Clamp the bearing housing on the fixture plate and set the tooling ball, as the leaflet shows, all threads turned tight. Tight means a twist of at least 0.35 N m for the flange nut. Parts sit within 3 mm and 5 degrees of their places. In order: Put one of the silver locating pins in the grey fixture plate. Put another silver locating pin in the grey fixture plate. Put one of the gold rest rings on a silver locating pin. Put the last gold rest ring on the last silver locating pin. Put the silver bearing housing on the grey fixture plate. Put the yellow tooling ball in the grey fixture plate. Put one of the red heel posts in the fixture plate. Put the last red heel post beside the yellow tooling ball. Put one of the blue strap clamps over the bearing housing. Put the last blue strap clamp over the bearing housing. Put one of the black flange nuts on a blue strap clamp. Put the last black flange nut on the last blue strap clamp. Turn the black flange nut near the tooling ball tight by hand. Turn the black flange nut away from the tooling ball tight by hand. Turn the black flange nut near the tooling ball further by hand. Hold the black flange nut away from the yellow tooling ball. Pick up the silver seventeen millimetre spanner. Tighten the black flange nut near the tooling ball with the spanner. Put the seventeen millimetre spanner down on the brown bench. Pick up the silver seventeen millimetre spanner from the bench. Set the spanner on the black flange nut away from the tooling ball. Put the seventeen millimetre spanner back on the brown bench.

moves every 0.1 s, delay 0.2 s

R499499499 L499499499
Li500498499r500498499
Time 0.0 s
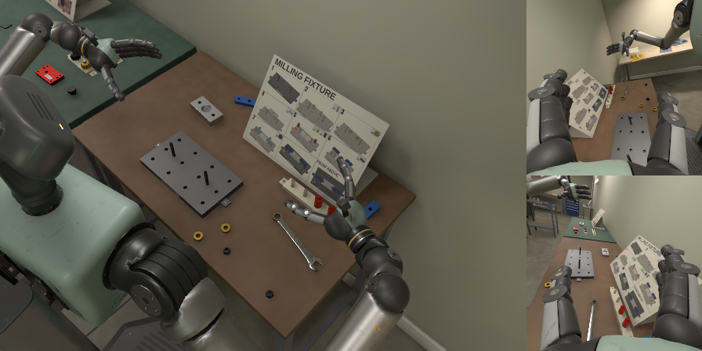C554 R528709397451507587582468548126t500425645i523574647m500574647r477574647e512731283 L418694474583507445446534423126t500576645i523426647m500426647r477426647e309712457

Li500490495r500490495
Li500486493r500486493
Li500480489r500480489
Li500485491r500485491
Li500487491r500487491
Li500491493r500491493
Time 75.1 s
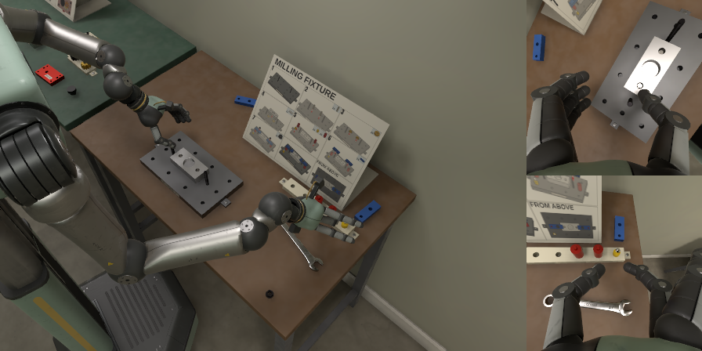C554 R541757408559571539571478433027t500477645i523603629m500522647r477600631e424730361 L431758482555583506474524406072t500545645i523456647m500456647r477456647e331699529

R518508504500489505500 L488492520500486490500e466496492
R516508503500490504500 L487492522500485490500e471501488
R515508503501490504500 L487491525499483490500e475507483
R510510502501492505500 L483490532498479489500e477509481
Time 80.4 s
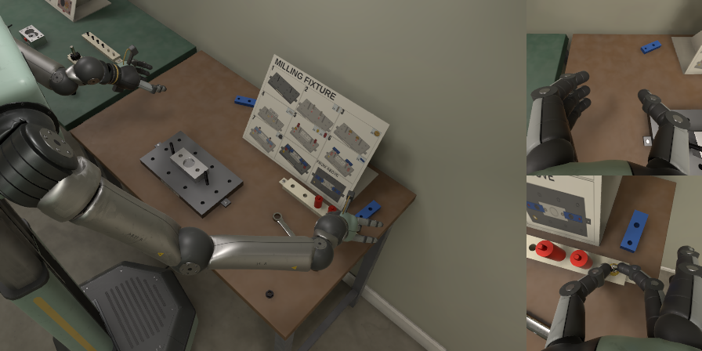C554 R557776413533576555590491458007t500486645i523591638m500511647r477591638e459712357 L410746524555564553567504426072t500545645i523456647m500456647r477456647e299696520

Re509490486
R500498499e509489487
Re509487488
Re509487489
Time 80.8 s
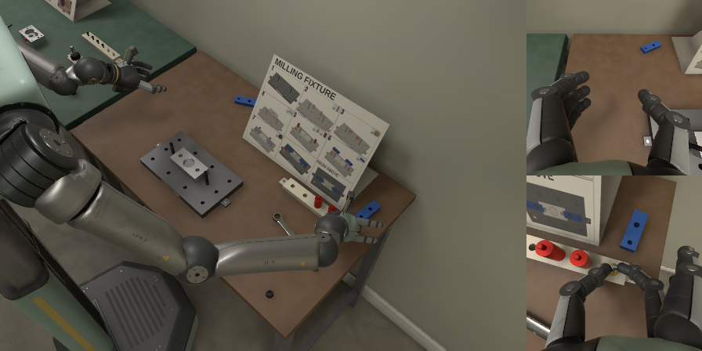C554 R556777414533576555591491458007t500486645i523591638m500511647r477591638e462708350 L410746524555564553567504426072t500545645i523456647m500456647r477456647e299697520

Re508488490
Re508487491
Re507487492
R500498499e509486492
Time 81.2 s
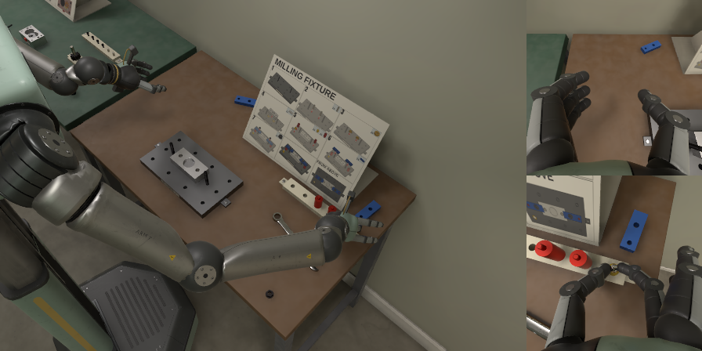C554 R557777413533576556591492459007t500486645i523591638m500511647r477591638e466703344 L410746524555564553567504426072t500545645i523456647m500456647r477456647e299697520

Re508486493
Re508486494
Re508485495
R500498500500500499500e508486495
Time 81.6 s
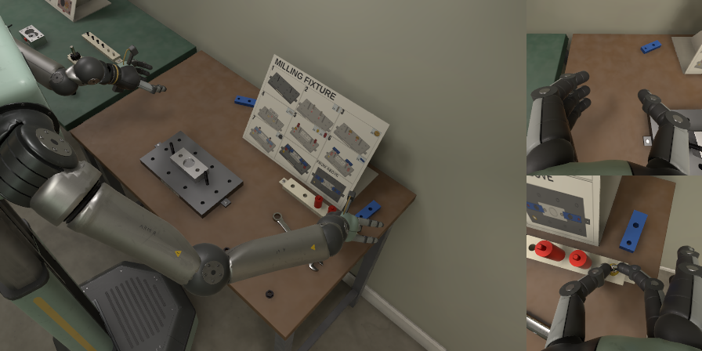C554 R557777413532576556591492459007t500486645i523591638m500511647r477591638e469698340 L410746524555564553567504426072t500545645i523456647m500456647r477456647e299697520

Re508486496
Re508486498
Re508486499
Re508487500
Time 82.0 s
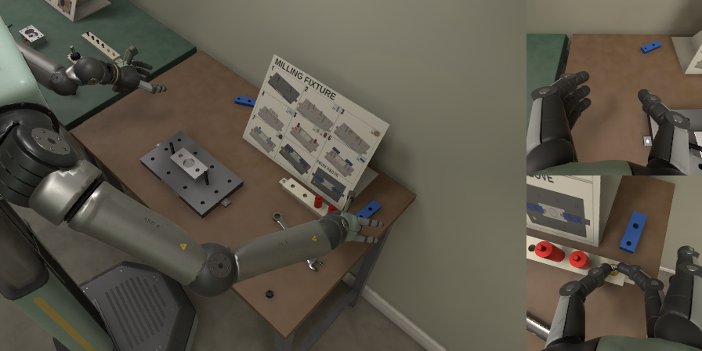C554 R557777414533576556591491459007t500486645i523591638m500511647r477591638e473691337 L410746524555564553567504426072t500545645i523456647m500456647r477456647e299697520

Re508487501
R500495499e506488500
R499489499500501499500e503490495
R498482500i500500499m500493497
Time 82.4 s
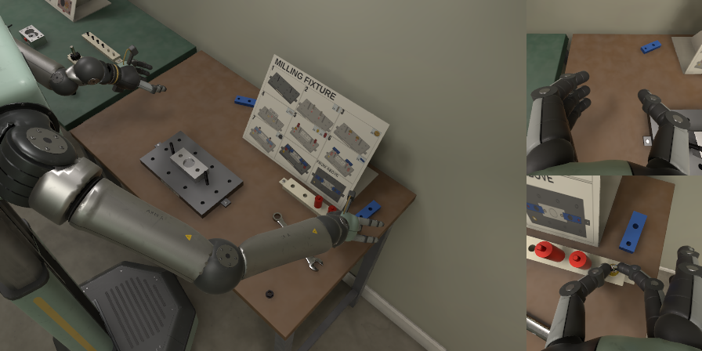C554 R556777413533576556591491459007t500486645i523591638m500512647r477591638e476685337 L410746524555564553567504426072t500545645i523456647m500456647r477456647e299697520

R496473499499501499500r500499501
R487470501499502499500t500504499i500499500
R470473501499503499500i500499501
R453481502499503499500
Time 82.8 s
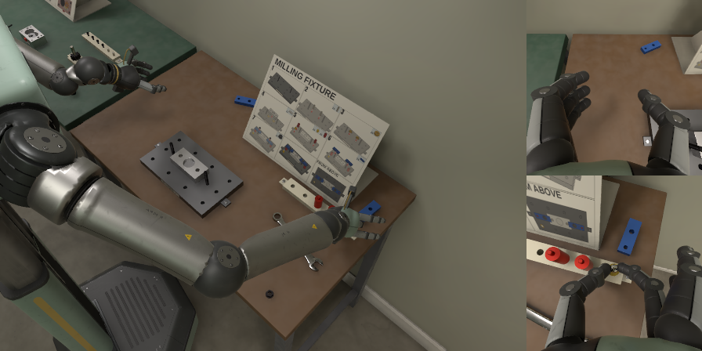C554 R556769413534576555590490457007t500487645i523591638m500511647r477591638e477680332 L410746524555564553567504426072t500545645i523456647m500456647r477456647e299696520

R443489502499503499500
R438494503499504500500t500505498i500498501m500492497r500499501e488491475
R438496504499504500500i500498501r500498501e490492480
R437497504499504500500m500493497e490495484
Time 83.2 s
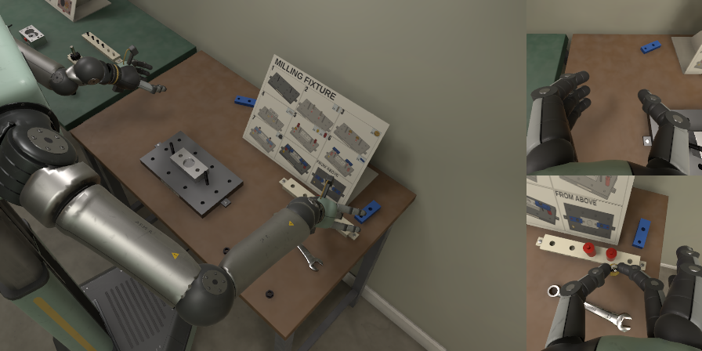C554 R538761414538577552587488453007t500486645i523590639m500511647r477590638e472676318 L410746524555564553567504426072t500545645i523456647m500456647r477456647e299696520

R437497504500504500500
R437496506500503500500
R438497508499503500500
R438497512499504500500
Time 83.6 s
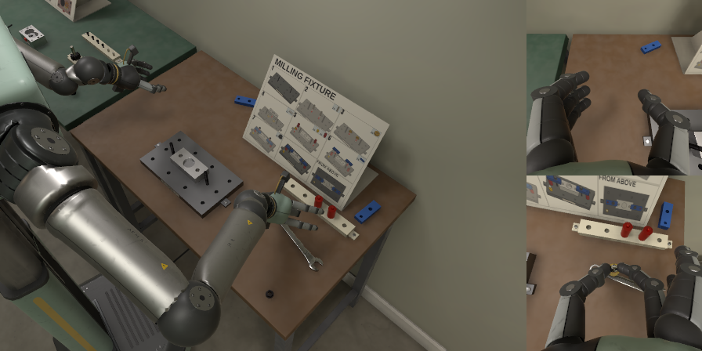C554 R511760415542577548584487447007t500487645i523588640m500511647r477588640e467673310 L410746524555564553567504426072t500545645i523456647m500456647r477456647e299696520

R440498516500504500500
R443499519500503500500i500499501m500492497r500499501e498525514
R449500519500503500500e498528518
R454499520501502500500e498529522
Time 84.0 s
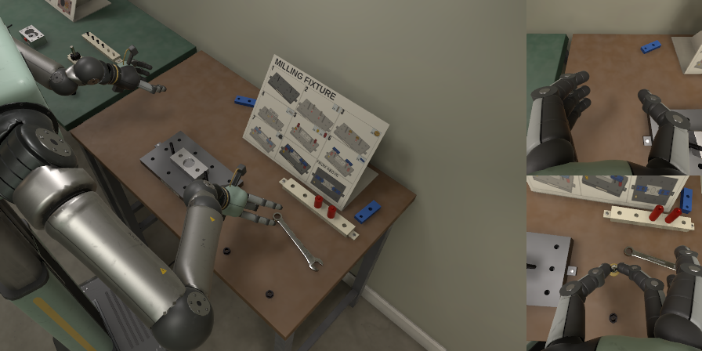C554 R484758420544578545581487442007t500487645i523588640m500511647r477588640e465679311 L410746524555564553567504426072t500545645i523456647m500456647r477456647e299696520

R462500517501502500500e502524525
R472500515e511515532
R477500514501501500500e519507541
R479499514501502500500t500504499m500494498e525502553
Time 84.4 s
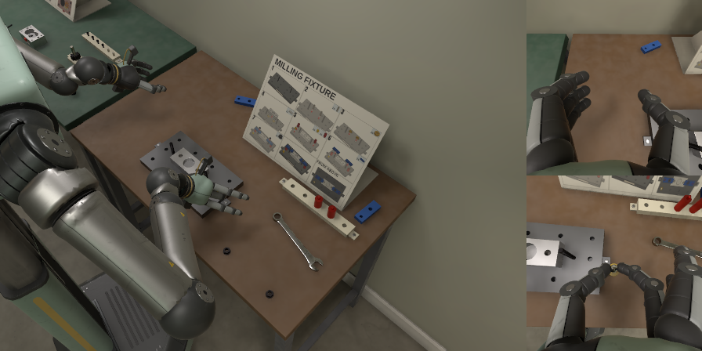C554 R464758428546578544579488439007t500487645i523587641m500511647r477587640e464691320 L410746524555564553567504426072t500545645i523456647m500456647r477456647e299696520

R478500514i500502499r500502499e529495571
R476501516500502500500i500502498e530485589
R476500517i500502498r500503498
R477500518501502500500
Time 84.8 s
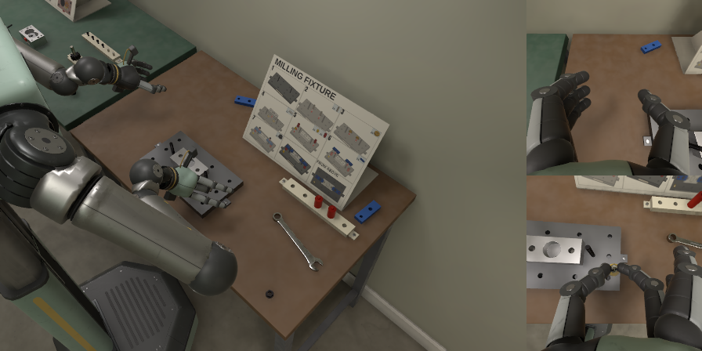C554 R454759434546577544578489438007t500487645i523588640m500511647r477587640e475692343 L410746524555564553567504426072t500545645i523456647m500456647r477456647e299697520

R475500518501502500500m500492497r500501499e500489557
R466501525501503500500t500505498r500499500e488503550
R458501534501503501500i500499501r500498501e476517550
R453502540501503501500i500498502e467527546
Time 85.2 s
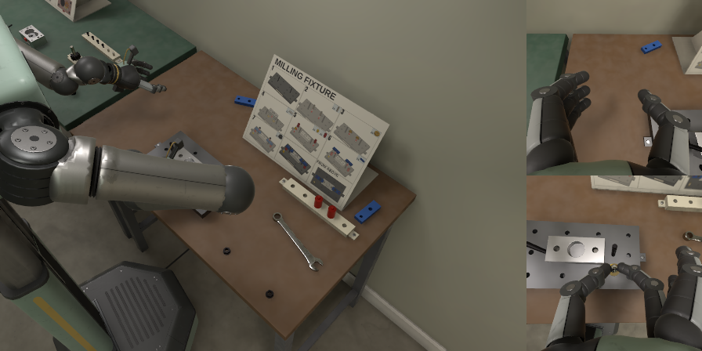C554 R445760442547577543576489436007t500487645i523589639m500511647r477590639e480683378 L410746524555564553567504426072t500545645i523456647m500456647r477456647e299697520

R453503541501502501500t500504499m500494498e464529539
R456502540502502501500i500501500r500501500
R459502536502502501500
R466505529501502501500i500502499r500502499
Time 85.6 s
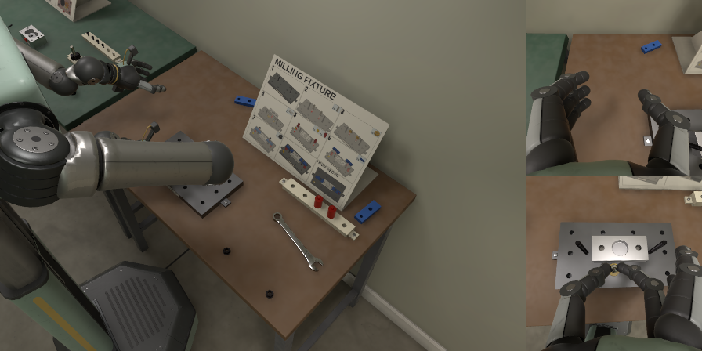C554 R426761459548577542574490433007t500487645i523588640m500511647r477588639e467691400 L410746524555564553567504426072t500545645i523456647m500456647r477456647e299697520

R473509522501502501500i500502499
R484512512500501500500
R494514504500501499500i500503498m500493497
R500512499i500504497
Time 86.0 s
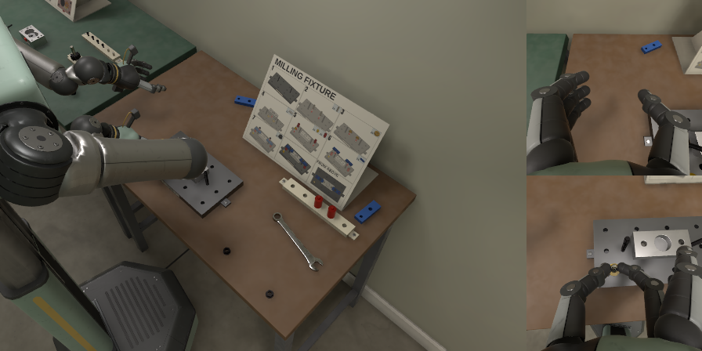C554 R410764473549576542571492430007t500487645i523591639m500511647r477590639e452701409 L410746524555564553567503426072t500545645i523456647m500456647r477456647e299697520

R500507498
R500504498
R499503499m500494498
R499502499
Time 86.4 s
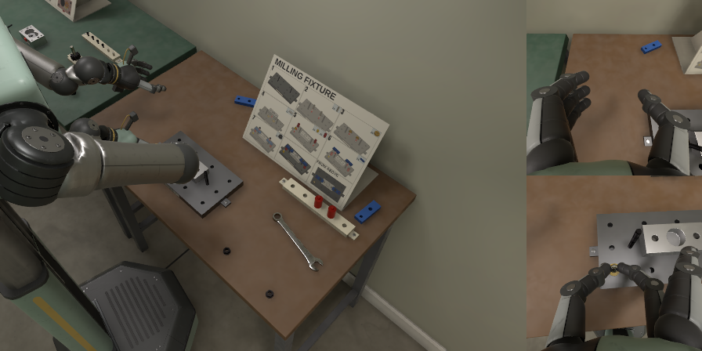C554 R409769474550576541571491430007t500487645i523595636m500511647r477590638e448704408 L410746524555564553567504426072t500545645i523456647m500456647r477456647e299697520

hold
hold
hold
hold
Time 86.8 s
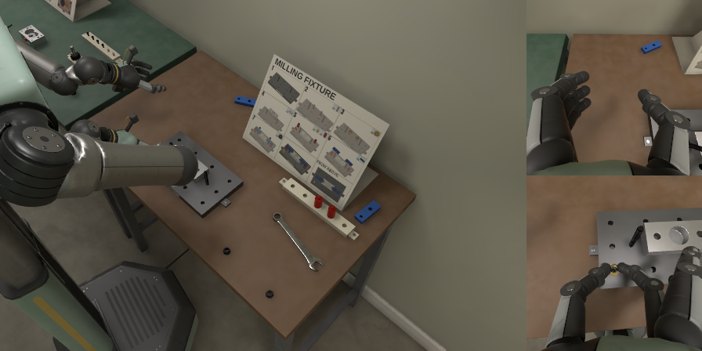C554 R409770474550576541571492430007t500487645i523595636m500511647r477590638e448705408 L410746524555564553567504426072t500545645i523456647m500456647r477456647e299697520

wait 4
R500500498
hold
hold
R500499498
hold
hold
R500501498500500501500
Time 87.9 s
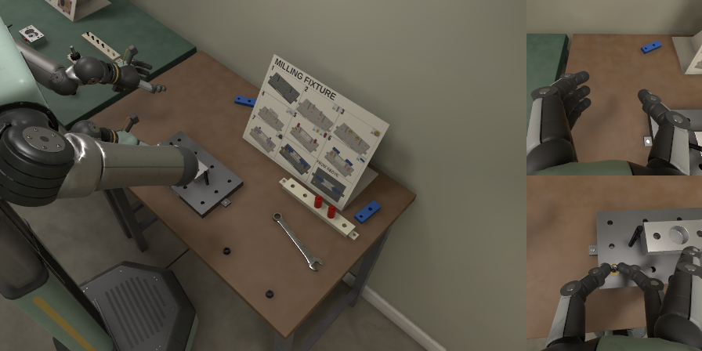C554 R409770474550576541571492430007t500487645i523595636m500511647r477590638e448705408 L410746524555564553567503426072t500545645i523456647m500456647r477456647e299697520

R499504497501500502500
R499505496501500502500
R499503497
R500502499
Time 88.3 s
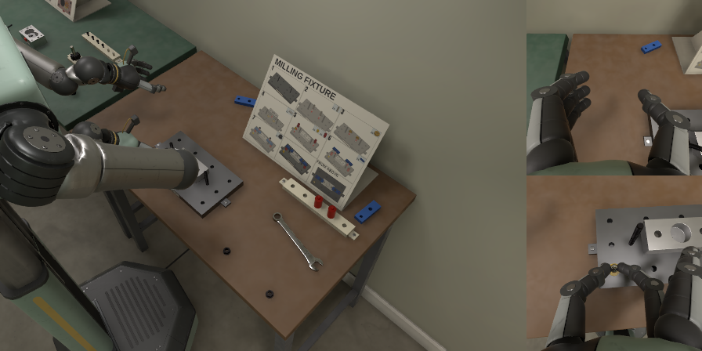C554 R409772474549577542571493430007t500487645i523595636m500511647r477590638e448706406 L410746524555564553567503426072t500545645i523456647m500456647r477456647e299697520

R500502499
R499502499
R499502498
R500502498
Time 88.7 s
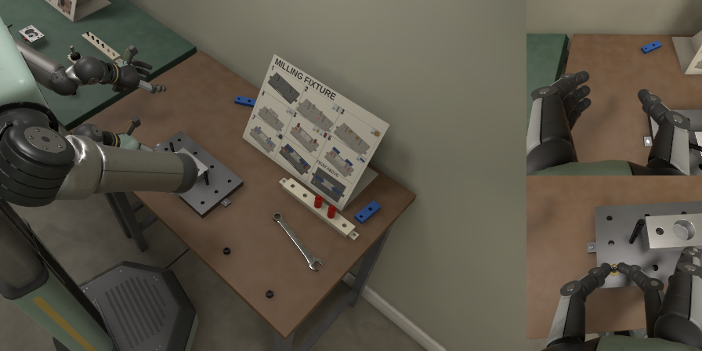C554 R409773474548577542571494430007t500487645i523595636m500511647r477590638e447708405 L410746524555564553567503426072t500545645i523456647m500456647r477456647e299697520

hold
hold
R499502499
R499506499t500503498m500495498
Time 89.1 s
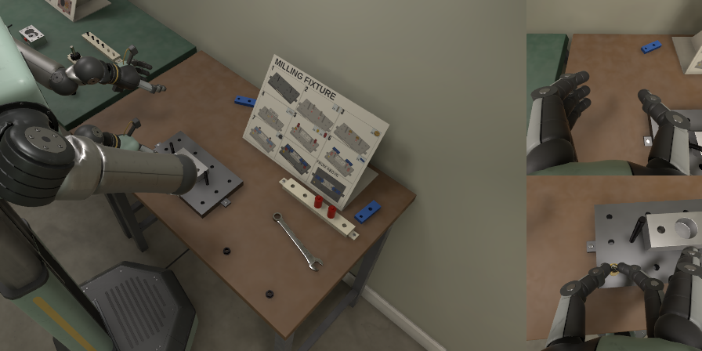C554 R409774474548577542571494430007t500487645i523595636m500511647r477590638e447708404 L410746524555564553567504426072t500545645i523456647m500456647r477456647e299697520

R500505498t500501500m500498500
R500502498t500499500m500501500
hold
Rt500499500m500501500
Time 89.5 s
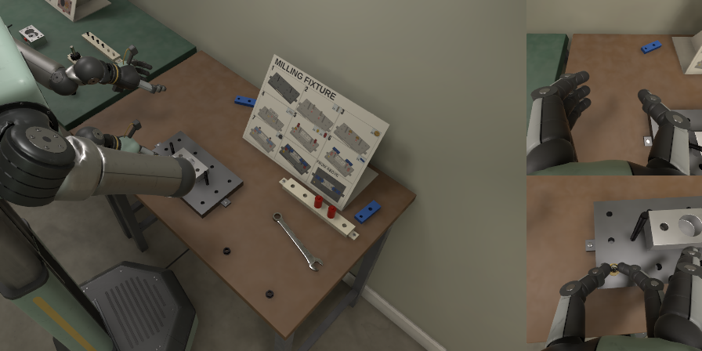C554 R409776474548577542571494430008t500486645i523595636m500512647r477590638e446710403 L410746524555564553567503426072t500545645i523456647m500456647r477456647e299697520

R500500499t500499500m500502500
Rt500496500m500503500
Rt500492500i500502498m500506500r500504497
Rt500488499i500505496m500509499r500508494
Rt500491499r500509493
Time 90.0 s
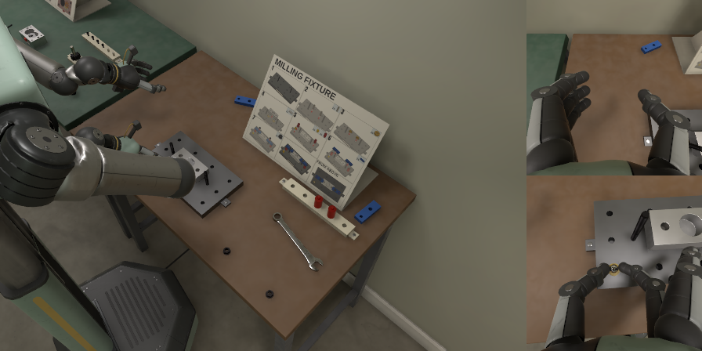C554 R409776474548577542571494430013t500484646i523595635m500514647r477590638e446710403 L410746524555564553567504426072t500545645i523456647m500456647r477456647e299697520

Rt500496500i500507494m500504500r500508494
R499498498t500501500i500504496r500505496
R499491498502499501500t500498500i500503497m500504500r500503497
R500482498503497502500t500497500i500503497m500504500
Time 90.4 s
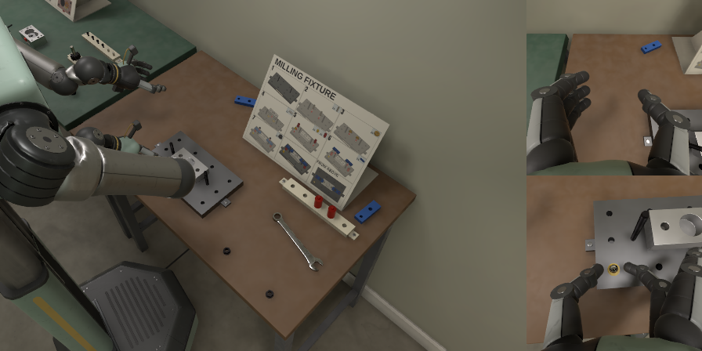C554 R409776474548577542571494430029t500475645i523600631m500522647r477601631e446710403 L410746524555564553567503426072t500545645i523456647m500456647r477456647e299697520

R504474497504496503500i500503498
R510470495505496503500
R526475490506497502500i500503497r500501500
R540482484506499501500
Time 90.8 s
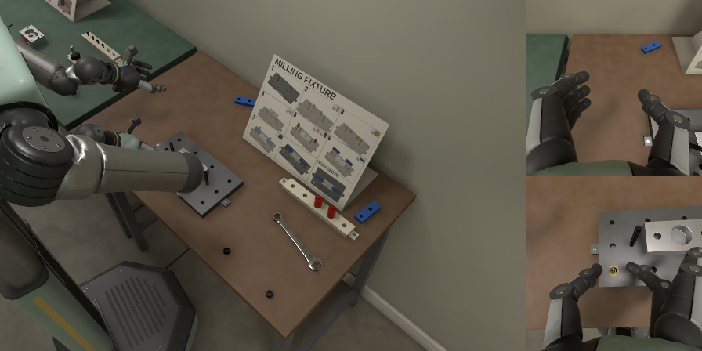C554 R410768473543577547574500433035t500473645i523600631m500525647r477602629e451706403 L410746524555564553567503426072t500545645i523456647m500456647r477456647e299697520

R550489480505501500500
R554493479505502499500
R555495479505503499500
R555495479505503499500e506510416
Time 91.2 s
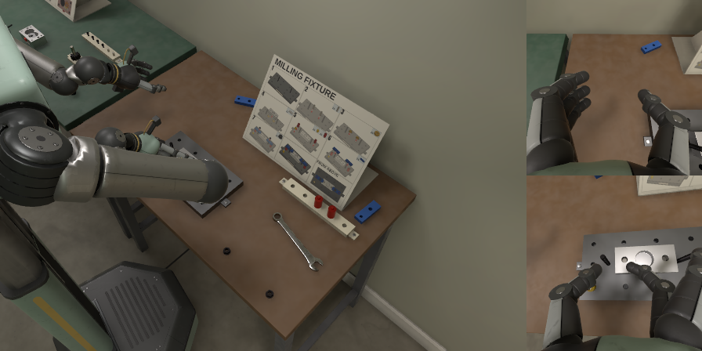C554 R428761467542573554575506434036t500472645i523602629m500526647r477603629e466698392 L410746524555564553567503426072t500545645i523456647m500456647r477456647e299697520

R555497478505503498500e500504417
R555497478504503498500e498495429
R556497478503503498500e494494437
R555498479503504498500e488497446
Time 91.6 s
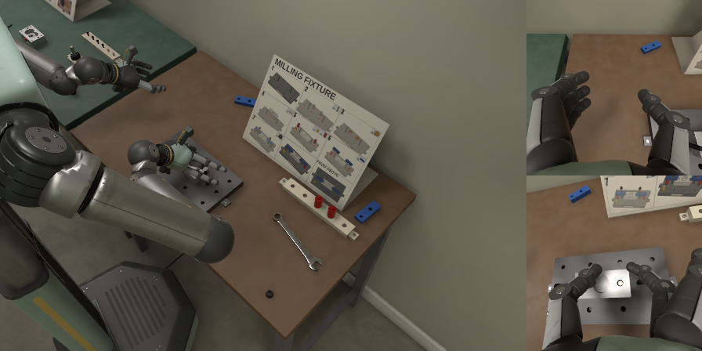C554 R452759458546569556572509431036t500472645i523603629m500526647r477603629e470701358 L410746524555564553567503426072t500545645i523456647m500456647r477456647e299696520

R554499479502505498500e486498457
R554499479501505497500e487498467
R555500479500506497500e485502474
R554501480500507497500e485505482
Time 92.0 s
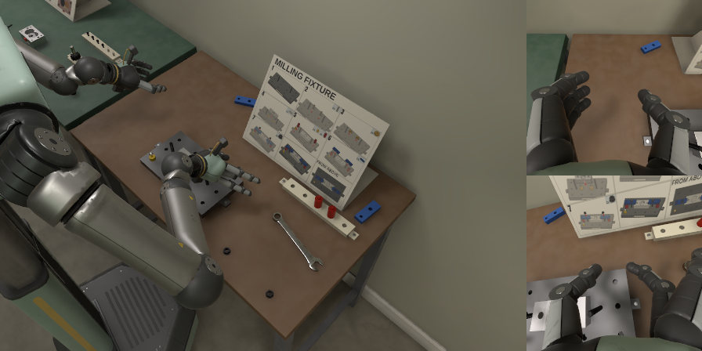C554 R477758450552565555567509426036t500472645i523603629m500526647r477603629e466699335 L410746524555564553567504426072t500545645i523456647m500456647r477456647e299696520

R555502480499508497500e485509488
R555502480498508497500e486511494
R553502480498508496500e489511500
R553502480497508496500e494507504
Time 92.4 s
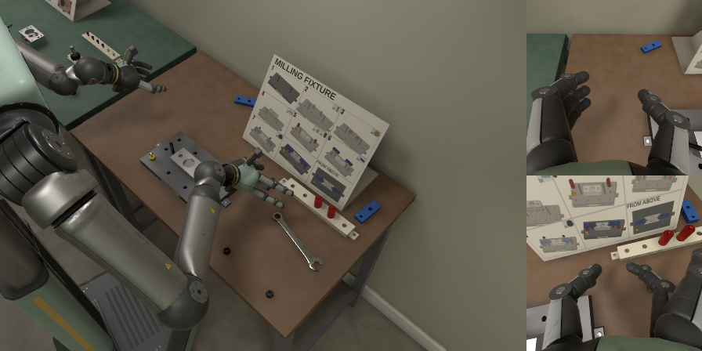C554 R502759441560564549559505420036t500472645i523603629m500526647r477603629e460701326 L410746524555564553567504426072t500545645i523456647m500456647r477456647e299696520

R549502482497508497500e496509508
R545502484498507497500e499507510
R536504487498506497500e503503510
R528503489499506496500
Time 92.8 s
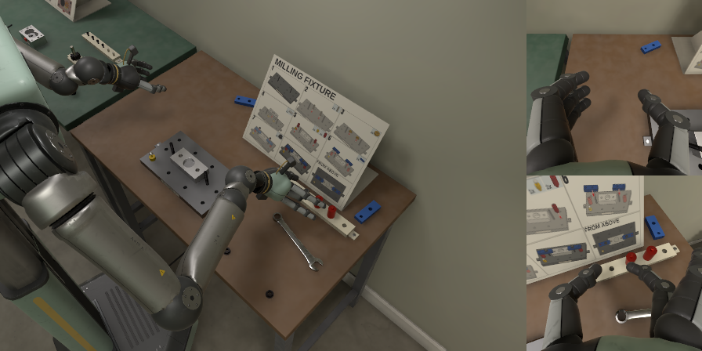C554 R525761433568562539550499413036t500472645i523603629m500526647r477603629e456705327 L410746524555564553567504426072t500545645i523456647m500456647r477456647e299696520

R515508494500504495500
R505511497500503495500
R500507498
hold
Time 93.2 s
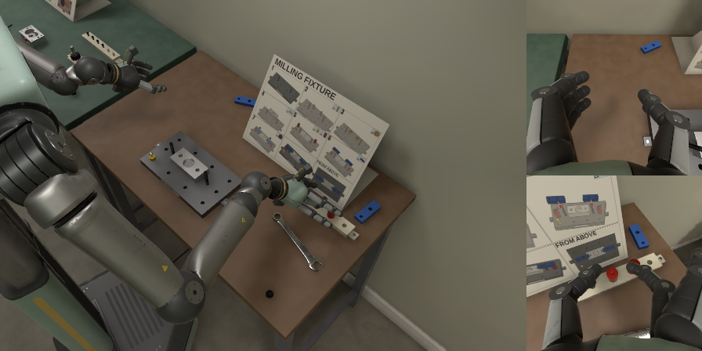C554 R536764430574559533544496410036t500472645i523603629m500526647r477603629e457706330 L410746524555564553567504426072t500545645i523456647m500456647r477456647e299696520

hold
R499499500
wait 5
R499499500
R499500501
hold
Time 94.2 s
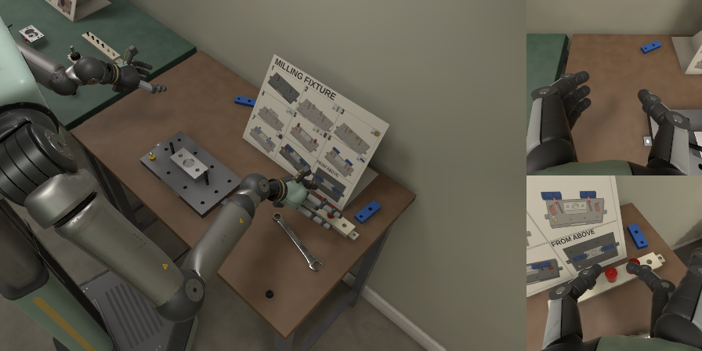C554 R536765430575558532542495410036t500472645i523603629m500526647r477603629e457707331 L410746524555564553567504426072t500545645i523456647m500456647r477456647e299696520

hold
hold
R500504501
R501510503
R501514503
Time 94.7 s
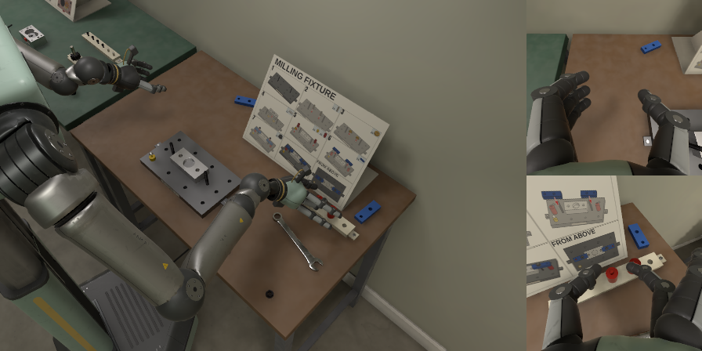C554 R536765430575558532542495410036t500472645i523603629m500526647r477603629e457707332 L410746524555564553567504426072t500545645i523456647m500456647r477456647e299696520

R501515502
R500514502
R499512500e501502506
R499509499
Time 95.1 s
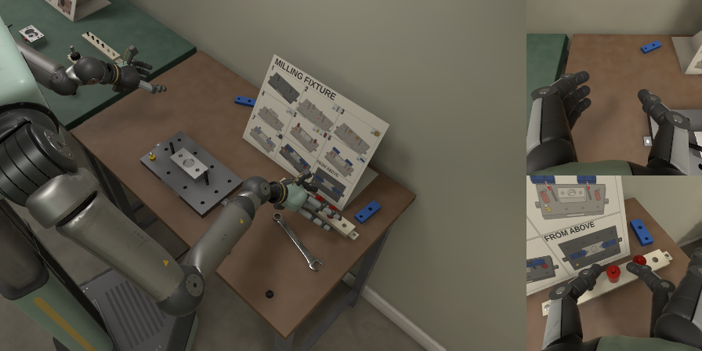C554 R537771431575558532543495410036t500472645i523603629m500526647r477603629e456709335 L410746524555564553567504426072t500545645i523456647m500456647r477456647e299696520

R499507499
hold
R499501499
hold
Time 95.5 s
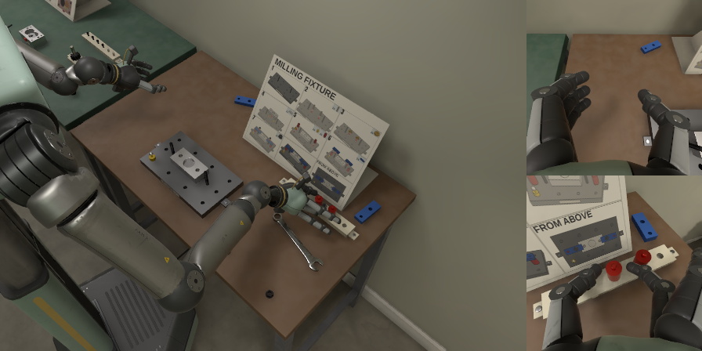C554 R537776432575558532542495410036t500472645i523603629m500526647r477603629e456710337 L410746524555564553567504426072t500545645i523456647m500456647r477456647e299697520

Rt500504500m500496500
Rt500506500m500495500
Rm500495500
Rt500506500m500495500
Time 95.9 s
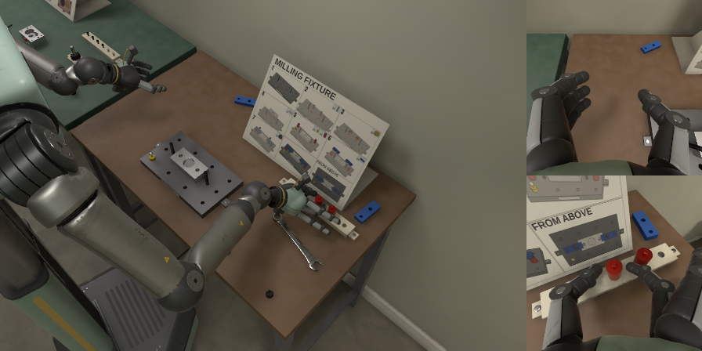C554 R537776432575557532542495410033t500474645i523603629m500524647r477603629e456710337 L410746524555564553567504426072t500545645i523456647m500456647r477456647e299697520

Rt500506500m500495500
Rt500505500m500495500
Rt500501500m500498500
Rt500504498i500499501m500493497r500499501
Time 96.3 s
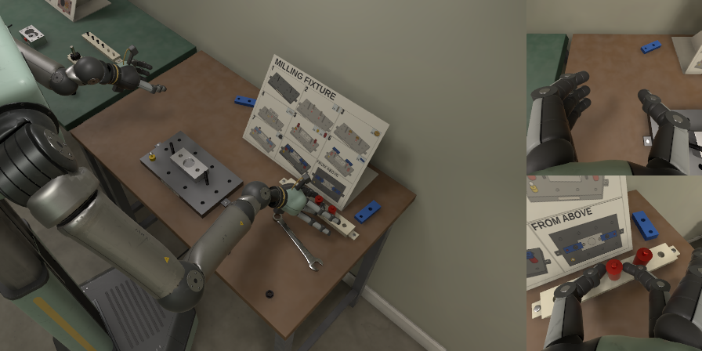C554 R537776432575557532542495410021t500480645i523603629m500519647r477603629e456710337 L410746524555564553567504426072t500545645i523456647m500456647r477456647e299697520

Rt500508497i500495505m500487495r500496503
Rt500511495i500494505m500483493r500493506
Rt500511496i500494505r500494505
Rt500511496i500494505r500494505
Ri500494505r500494505
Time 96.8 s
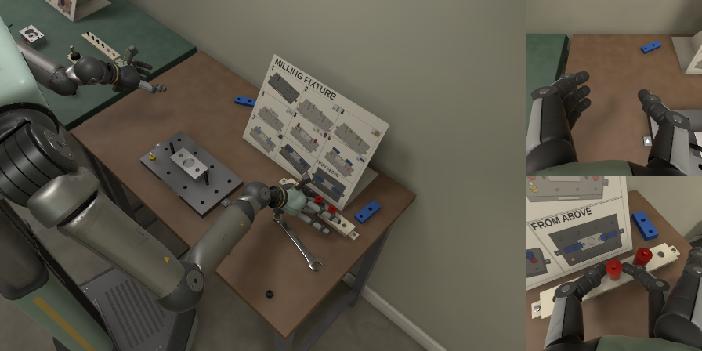C554 R537776432575558532542495410019t500481645i523599632m500517646r477599632e456710337 L410746524555564553567504426072t500545645i523456647m500456647r477456647e299697520

Ri500493505r500493505
hold
R499495500
R499489499500499501500i500496502r500497502
